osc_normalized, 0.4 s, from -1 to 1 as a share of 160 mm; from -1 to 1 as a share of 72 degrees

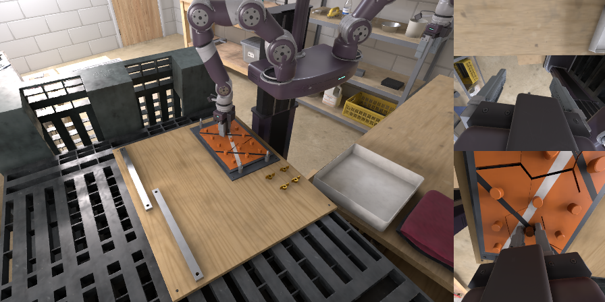R -42 -371 942, 0 0 -100, 39 -92 0, 25. L 219 507 1207, 0 0 -100, 0 -100 0, 94. Base. Camera 822 -843 1672, -66 37 -65, 50 87 -1

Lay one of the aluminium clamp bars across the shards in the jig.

[-0.002, -0.002, 0.051, 0.000, 0.000, 0.000, 0.37, 0.000, 0.000, 0.000, 0.000, 0.000, 0.000, -1.00, 0.000, 0.000, 0.000]
